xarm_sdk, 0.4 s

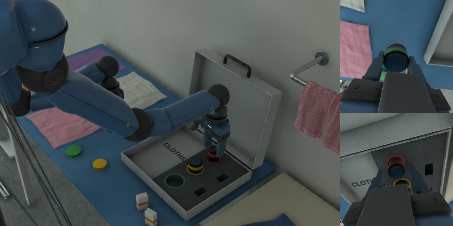R 633 -201 86, 0 0 -100, 0 -100 0, 56. L 419 124 107, 0 0 -100, 0 -100 0, 55. Base. Camera -222 -1116 1198, 47 64 -61, 81 -59 0
right.set_servo_cartesian([633.3, -200.8, 86.5, 179.9, -0.2, 0.0])
right.set_gripper_position(509)
left.set_servo_cartesian([418.8, 124.1, 107.3, 180.0, 0.1, 0.0])
left.set_gripper_position(500)
base.move(0.0, 0.0, 0.0)

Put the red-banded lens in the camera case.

right.set_servo_cartesian([599.1, -222.4, 126.7, 180.1, 0.1, -7.9])
left.set_servo_cartesian([425.3, 66.4, 108.7, 180.0, 0.1, 0.0])
left.set_gripper_position(448)
base.move(0.2, 0.1, 0.0)
